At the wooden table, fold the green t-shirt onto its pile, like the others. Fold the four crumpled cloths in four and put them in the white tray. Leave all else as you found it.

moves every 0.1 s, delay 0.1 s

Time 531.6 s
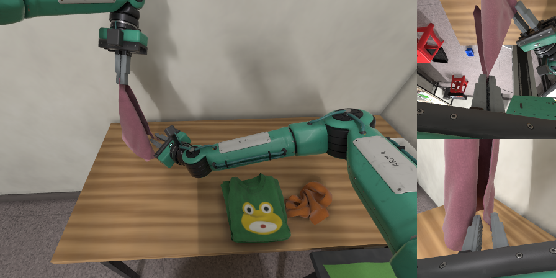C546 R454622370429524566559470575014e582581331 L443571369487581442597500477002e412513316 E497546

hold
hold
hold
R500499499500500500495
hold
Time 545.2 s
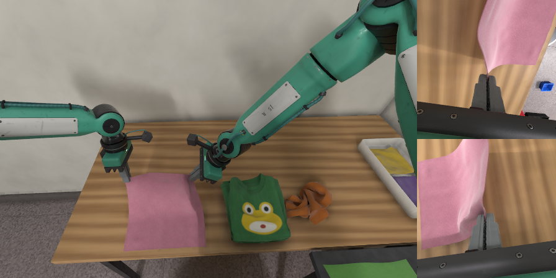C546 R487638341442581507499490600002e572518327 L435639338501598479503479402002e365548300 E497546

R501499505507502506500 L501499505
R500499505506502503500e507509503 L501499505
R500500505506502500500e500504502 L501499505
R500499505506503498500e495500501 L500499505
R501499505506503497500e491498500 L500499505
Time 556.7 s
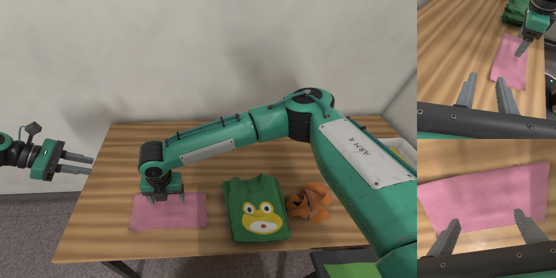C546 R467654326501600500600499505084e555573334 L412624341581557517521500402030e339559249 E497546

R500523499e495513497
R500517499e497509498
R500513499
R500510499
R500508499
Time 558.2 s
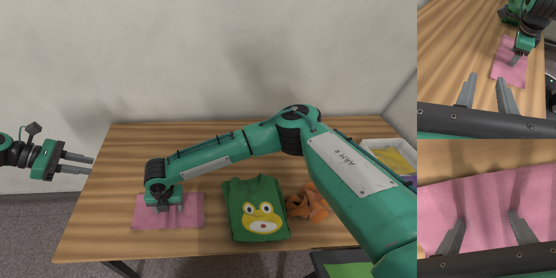C546 R466667326500600500600500504067e553580333 L412624341581557517521500402030e339559250 E497546

hold
hold
hold
R501503499500500500492
hold
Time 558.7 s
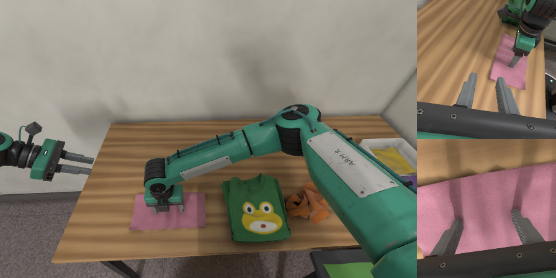C546 R467667326500600500600500504076e554580333 L412624341581557517521500402030e339559250 E497546

hold
hold
R502503499500500499492
hold
R502503499500500500492
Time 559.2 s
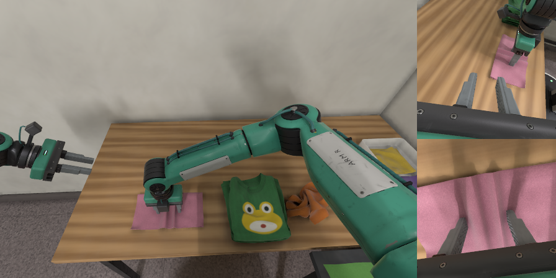C546 R467667326500600500600500504061e553580333 L412624341581557517521500402030e339559250 E497546

hold
R502503499500500500493
hold
R501503499500500499492
hold
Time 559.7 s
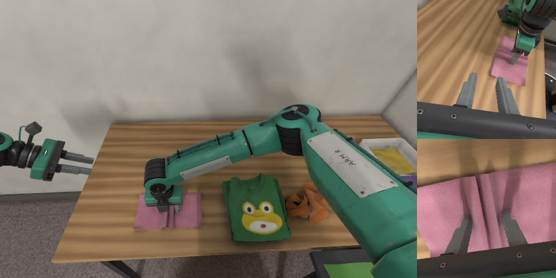C546 R467667326500600500600500504040e553580333 L412624341581557517521500402030e339559250 E497546

R502503499500500500492
hold
R502503500500500500493
hold
hold
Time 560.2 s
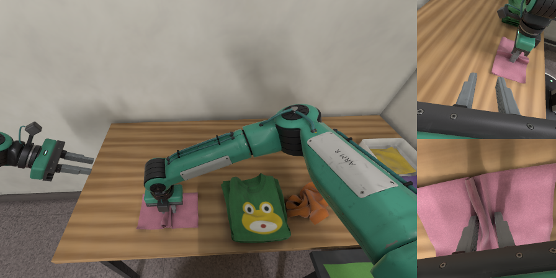C546 R467667326500600500600500504026e553580333 L412624341581557517521500402030e339559250 E497546

hold
R503503499500500499505
R504503499500500500510
R505503499
R505503500500501500505
R505503500
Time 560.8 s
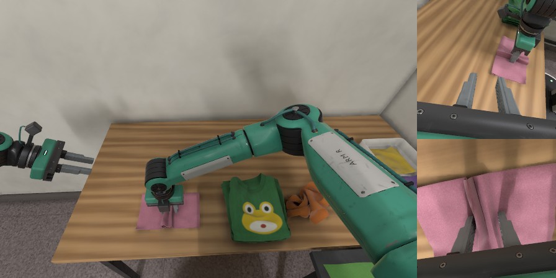C546 R467667326499600500600501504040e555580333 L412624341581557517521500402030e339559250 E497546

R505503500500500499506
R506503500
R506503500
R505503500500500500497
hold
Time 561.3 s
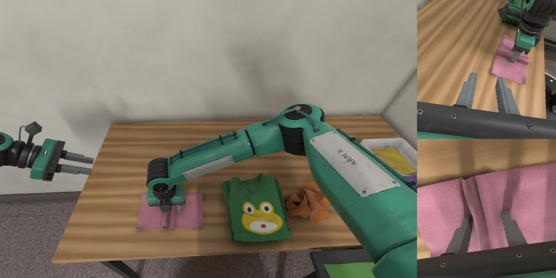C546 R469667326500600500600500504045e556580333 L412624341581557517521500402030e339559250 E497546

hold
hold
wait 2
R503503499500500499497
R504503499500500499492
R505503500
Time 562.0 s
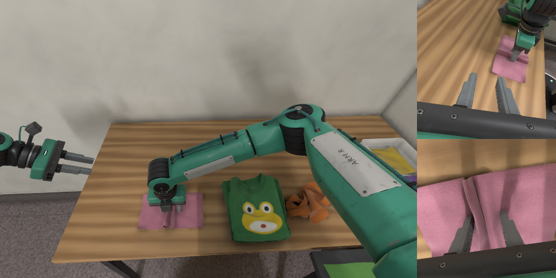C546 R469667326500600500600500504036e556580334 L412624341581557517521500402030e339559250 E497546

R506503500500500500496
R506503500
R505503499500500500495
R505503499
R505503499500500499495
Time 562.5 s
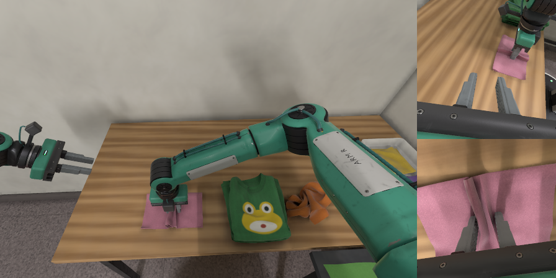C546 R471667326499600500600501505027e558580334 L412624341581557517521500402030e339559250 E497546

R505503500
R505503500500501500495
R506503500
Re500500500
R504503499500500499500
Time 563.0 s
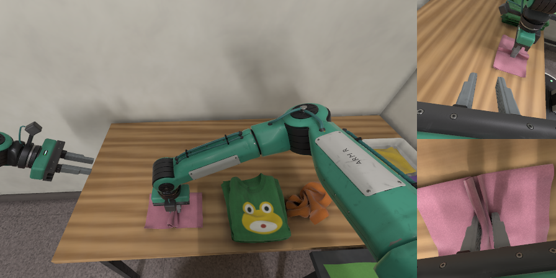C546 R472667326499600500600501504017e559579334 L412624341581557517521500402030e339559250 E497546

hold
hold
hold
R503503499500500500495
R504503499
hold
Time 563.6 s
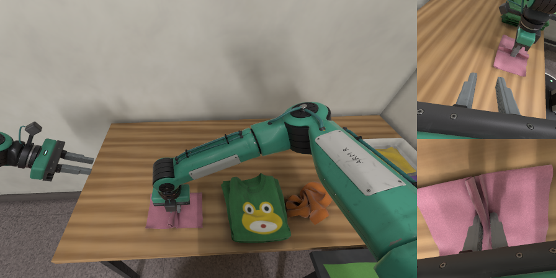C546 R472667326499600501600501504012e559579334 L412624341581557517521500402030e339559250 E497546

hold
R503503499499500499497
R503503499499500499505
hold
hold
R502503499500500500490
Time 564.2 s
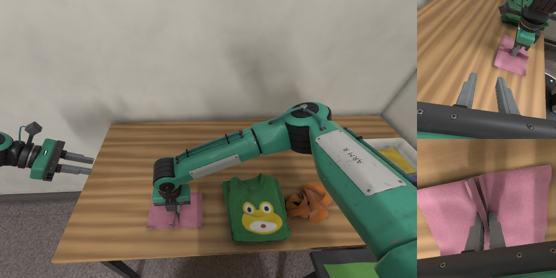C546 R472667326500600500600500504009e559579334 L412624341581557517521500402030e339559250 E497546

hold
R502502499
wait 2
R502501499
R502499499
R502498499
hold
R501498499
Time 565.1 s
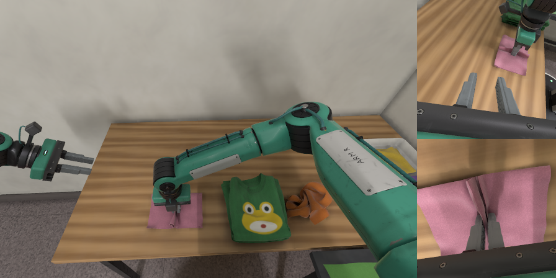C546 R473667326500600500600500504006e559579334 L412624341581557517521500402030e339559249 E497546

hold
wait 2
R501498500
R501496500
R501493499
R501491499
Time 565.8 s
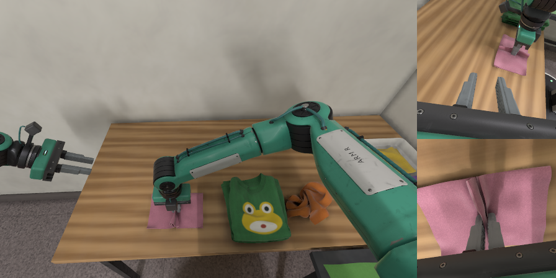C546 R473666326500600500600500504006e560578334 L412624341581557517521500402030e339559249 E497546

R501488499
R500487499
R500485499
R501484499e499488502
R501482500e500488502
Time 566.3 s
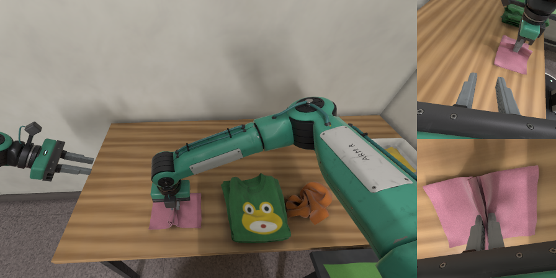C546 R473659326500600500600500504006e560574335 L412624341581557517521500402030e339559249 E497546

R501482500
R501482499
R501483499
R501481500
R502479501
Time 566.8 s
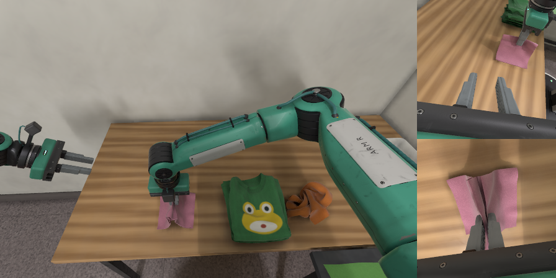C546 R473650326500600500600500504006e562568335 L412623341581557517521500402030e339559249 E497546

R503477501
R503474501
R503472502e503482501
R504471503
R505470504
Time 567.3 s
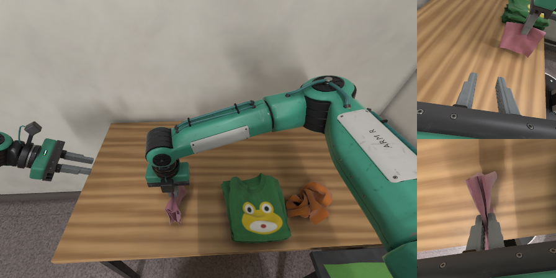C546 R474637327500600500600500504006e564560336 L412624341581557517521500402030e339559249 E497546

R505470503
R504472503
R504474503
R504478503
R504481502
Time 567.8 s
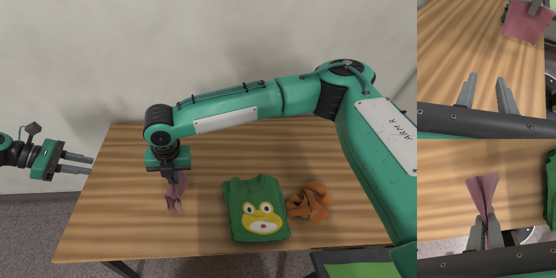C546 R476623329500600500600500504006e568553336 L412624341581557517521500402030e339559249 E497546

R503486502
R502491501
R501496500
R501498499
hold
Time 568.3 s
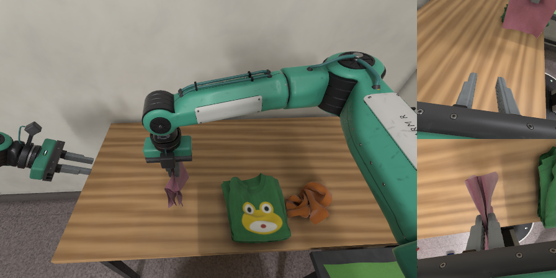C546 R476618330500600500600500504006e568551335 L412624341581557517521500402030e339559249 E497546

hold
hold
hold
hold
hold
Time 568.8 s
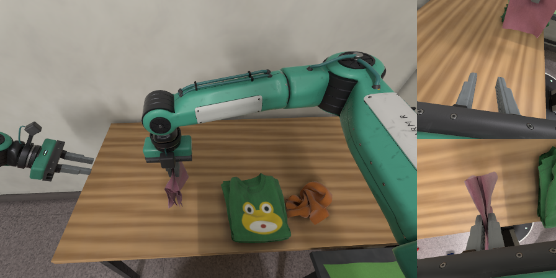C546 R476618330500600500600500504006e569551335 L412624341581557517521500402030e339559249 E497546

hold
hold
hold
hold
hold
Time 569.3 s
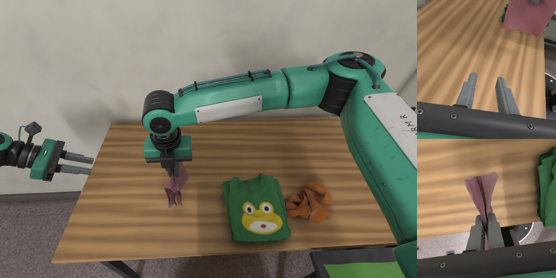C546 R476618330500600500600500504006e569551335 L412624341581557517521500402030e339559249 E497546

hold
hold
hold
R503499500501500500500e500497500
R507499501e503495499
R512498503501499500500e509497499 Le500500502
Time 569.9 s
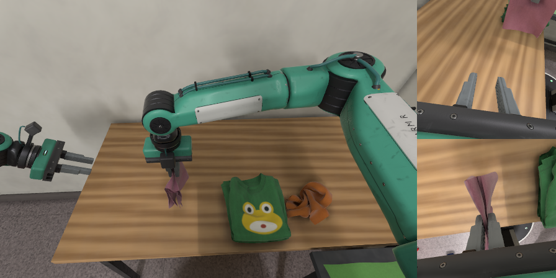C546 R477618330500600501600500504006e569550335 L412624341581557517521500402030e339559249 E497546

R516498505
R521497508
R526499509501500500500
R530497511
R534497512501499500500
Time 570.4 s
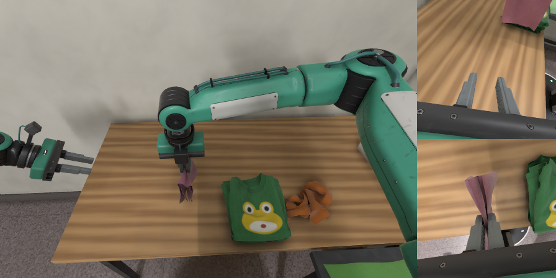C546 R487617334500600502600500505006e581549334 L412623341581557517521500402030e339559249 E497546

R538497513501499500500e535497492
R540497514501499500500e537496490
R542496515e538498488
R544497516501499500500e539500486
R547497517e541500483
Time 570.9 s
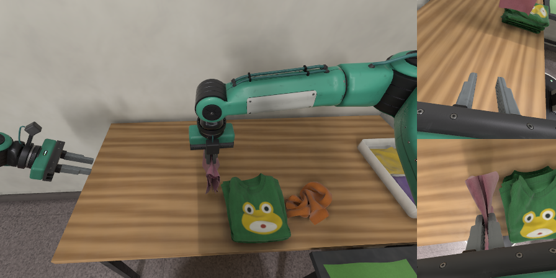C546 R507616342500600503600500507006e601548328 L412624341581557517521500402030e339559249 E497546

R548497516e541501481
R549497516501500500500e540502479
R549497517501499500500e537500478
R550497517501499500500e534499477
R550497516
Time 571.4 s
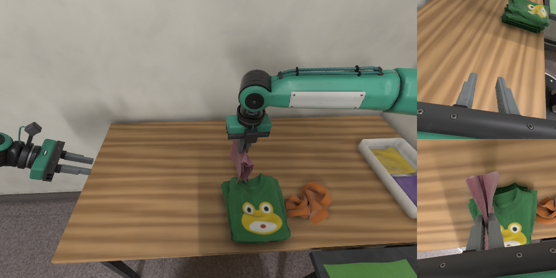C546 R532615351499600505600500508006e621548316 L412624341581557517521500402030e339559249 E497546

R549498515501500500500
R548498514
R547499513501499500500
R545499512
R545500511501499500500e520500478
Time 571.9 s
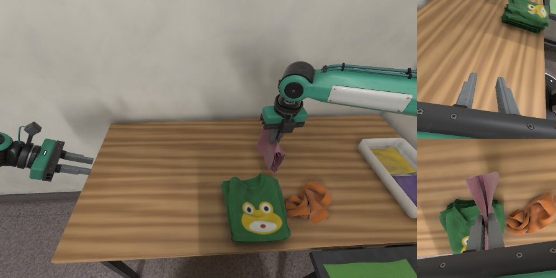C546 R557614358499600506600500509006e636551303 L412624341581557517521500402030e339559249 E497546

R546500511502499500500
R548500512
R550501512501499500500
R552502512501499500500
R552503512501499500500e513504481
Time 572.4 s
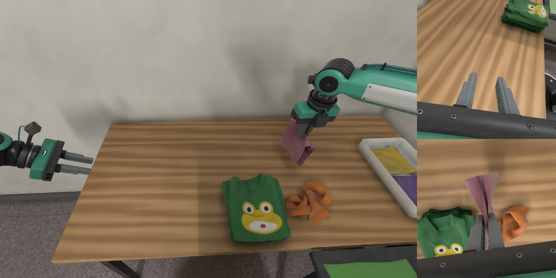C546 R582615365499600508599501511006e646552290 L412623341581557517521500402030e338559250 E497546

R553504512501499499500e512501481
R553504511501499499500e509502485
R551504510502499500500e509505485
R550504509502499500500e507505488
R547505508e505504491
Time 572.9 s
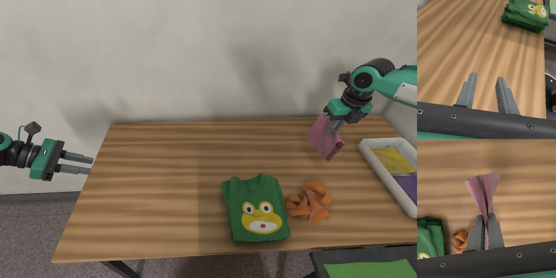C546 R609618371499599510599500512006e651554281 L412624341581557517521500402030e338559250 E497546

R545505507501499500500e504504492
R540505505e503503494
R537506503501499500500e503502493
R533507502502499500500e502501496
R531508501
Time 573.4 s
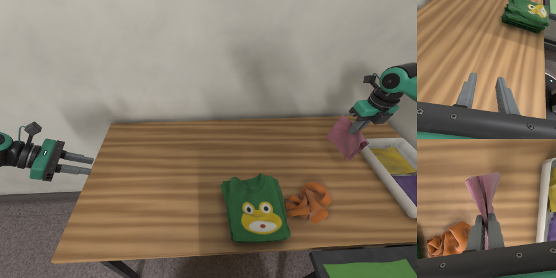C546 R631621374498599512599500514006e653555277 L412624341581557517521500402030e338559250 E497546

R530511500
R530514500
R529515501501499500500
R528516501
R526516500
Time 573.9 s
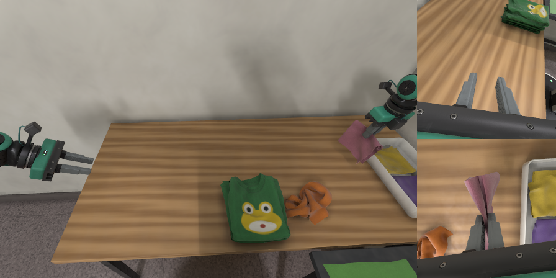C546 R646628375498599513599500515006e653558276 L412624341581557517521500402030e338559250 E497546

R523516500
R519514500
R516512500501499499500
R512508499
R507505499
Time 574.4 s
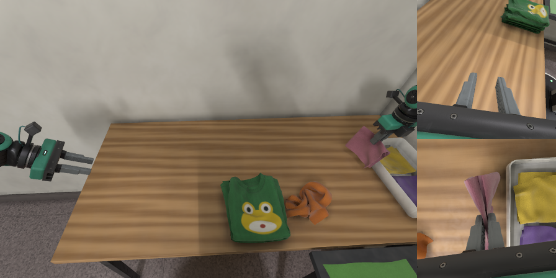C546 R657636375498599513599500516006e653561277 L412624341581557517521500402030e338559250 E497546

R503501499
hold
hold
hold
hold
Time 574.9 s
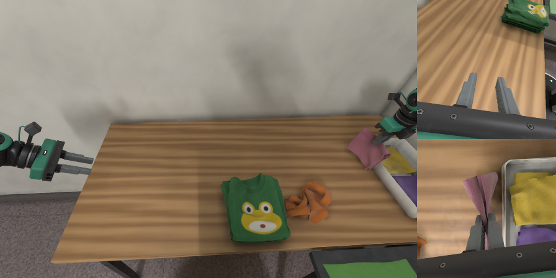C546 R659637375498599514599499516006e653561277 L412624341581557517521500402030e338559250 E497546

hold
R499498499
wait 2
R499499499
hold
E498499
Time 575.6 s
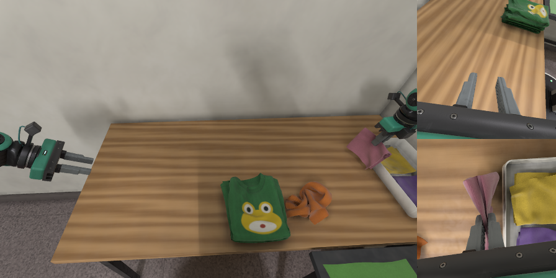C546 R658637375498599514599499516006e653561277 L412624341581557517521500402030e338559250 E497546

E482497
E453493
E419489
E392485
E380483
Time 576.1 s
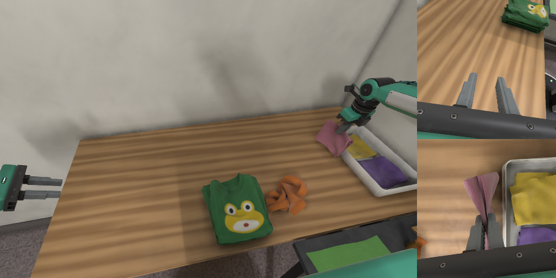C544 R614638411495599513591499541006e635562315 L385624313573557538546500411030e339559206 E482544

E388484
E414488
hold
hold
hold
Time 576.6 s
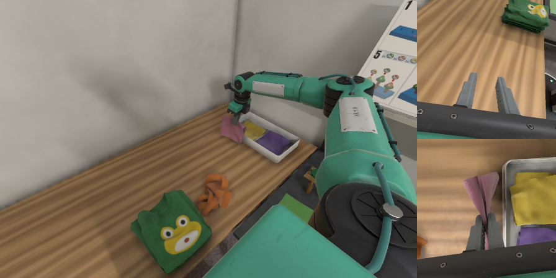C541 R529639442490599510566499575006e587563363 L361626258551557564578500438030e362561141 E457540

hold
hold
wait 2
R504500502500499501500
R507501506
R512503510501499500500
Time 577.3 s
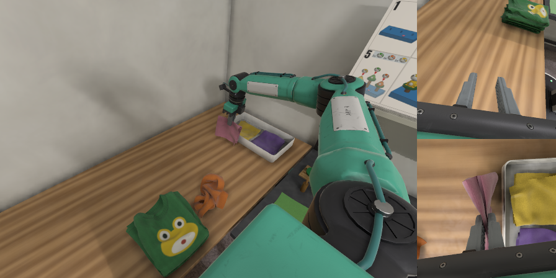C541 R529639443489599509565500576006e586563364 L360626257551557565579500438030e363561140 E457540

R515505513
R518506515502499500500e494501503
R517506515
R516506514502498501500
R515508512502498501500
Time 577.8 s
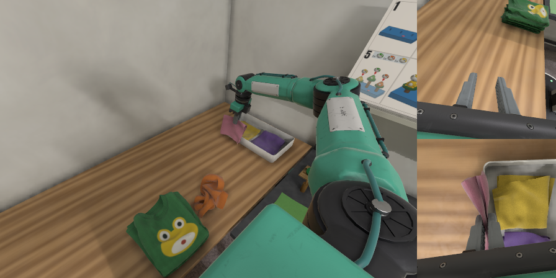C541 R537643451489599511563499577006e584565364 L360626257551557565579500439030e363561140 E457540

R516509512502498501500
R515510512502497501500
R515511512503497501500
R513511512503497501500
R513510511503498501500
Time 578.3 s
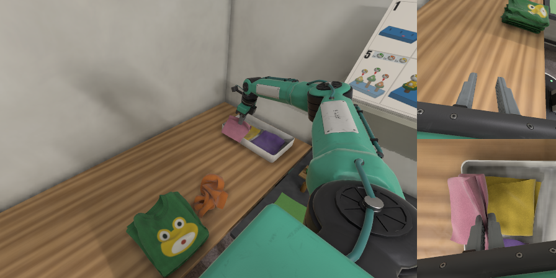C541 R544649458486598515560497580006e581569365 L360626257551557565579500438030e363561140 E457540

R513510510503498502500
R513510510503497502500
R512510510503497501500
R510509509503497501500
R510508508503498501500
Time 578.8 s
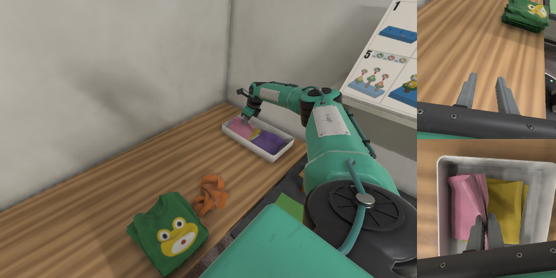C541 R551655463483597518556494583006e578574366 L360626257551557565579500439030e363561140 E457540

R509507506503498501500
R507506505
R507506505502498500500
R507505506
R506504505501499500500
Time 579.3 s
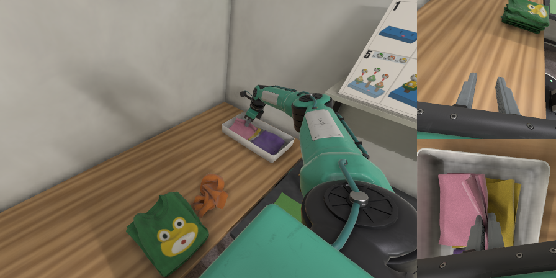C541 R555659467481596521554492584006e573578367 L360626257551557565579500438030e363561140 E457540

R506504503502499500500
R504502502502498500500
R503501501
R501500500501499500500
hold
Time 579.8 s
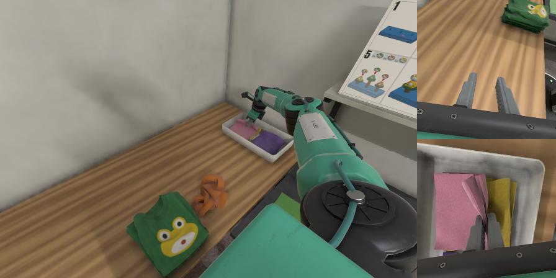C541 R556661469481595523552490585006e570581367 L360626257551557565579500438030e363561140 E457540

hold
hold
R500498498
R500498498500500500507
R501499499
R502500500500500500510
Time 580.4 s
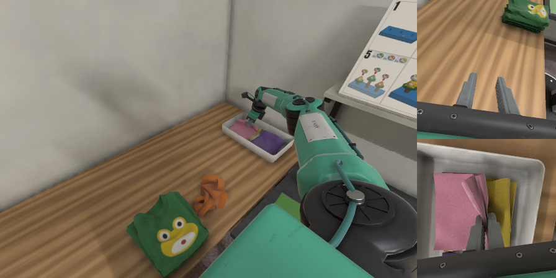C541 R556661469481595523552490585007e571580367 L360626257551557565579500438030e363561140 E457540

R502501500
R502500501
hold
R501499499
hold
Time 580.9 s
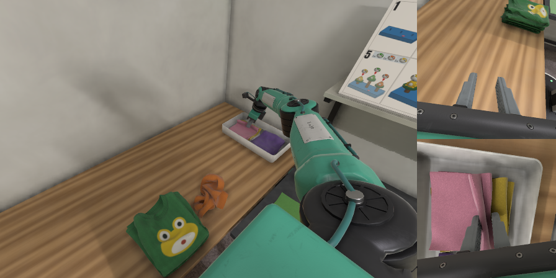C541 R557662470481595523552490585017e568582368 L360626257551557565579500438030e363561140 E457540

hold
R500498499
hold
hold
hold
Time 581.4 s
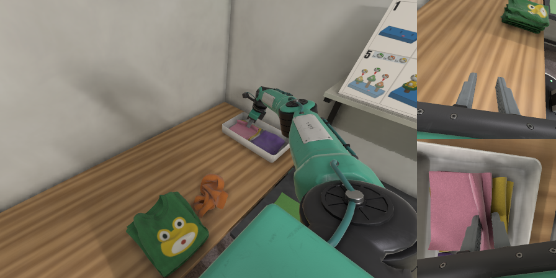C541 R558662470481595523552490585017e567582368 L360626257551557565579500438030e363561140 E457540

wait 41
R500498498500500500509
hold
R501498499
R502498500501500500500
R503498501502500500500
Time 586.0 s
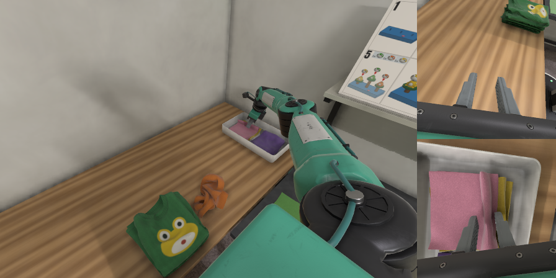C541 R558662470481595523552490585026e566583368 L360626257551557565579500438030e363561140 E457540

R505496502503500499500
R505495502503500499500
R504494502503500500500
R504494502502500500500
R503493501502500499500
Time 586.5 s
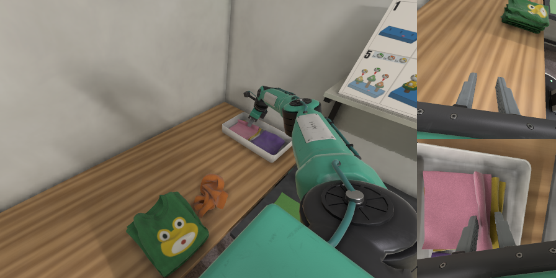C541 R560660472482594528552485584026e569581367 L360626257551557565579500438030e363561140 E457540

R501493500501499498500
R502491500501500498500
R502490500
R502489499501500498500
R500488498501500498505e506488502
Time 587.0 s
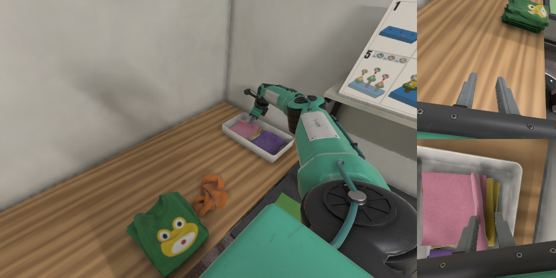C541 R561656473485594529551482584026e573578367 L360626257551557565579500438030e363561140 E457540

R497485495499503497500
R495481490496506496505
R491477483495507496500
R489475478495507496504
R486474474495507496500
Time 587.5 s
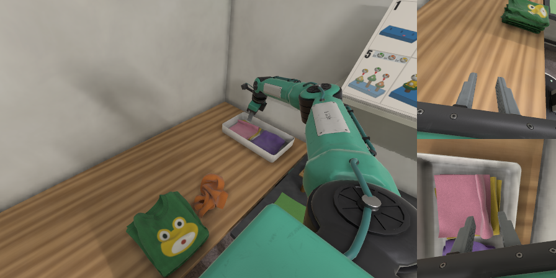C541 R557646467493597525558484580040e581568366 L360626257551557565579500438030e363561140 E457540

R484474472495507495505
R484475472495506495500
R486478475495506496505
R489484481495507496500
R493489487495507496500
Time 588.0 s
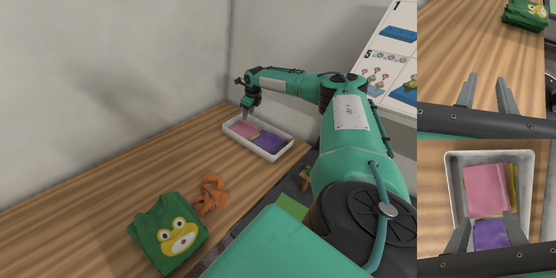C541 R550635455504599517566485574050e587561363 L360626257551557565579500438030e363561140 E457540

R496494493
R499497497498501499500
hold
R501499499500500500500
R501499499501500500492
